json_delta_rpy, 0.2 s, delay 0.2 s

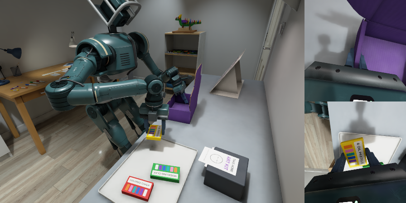R 417 -321 862, 0 0 -100, 97 23 0, 58. L 452 106 805, 50 0 -87, 1 -100 0, 9. Base. Camera 640 -808 1278, -38 80 -46, 91 41 -3

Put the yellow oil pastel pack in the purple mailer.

{"right": {"position": {"x": -0.2, "y": 31.0, "z": 12.0}, "rotation": {"roll": -0.1, "pitch": -0.2, "yaw": 13.3}, "grip": 0.50}, "left": {"grip": 0.00}}
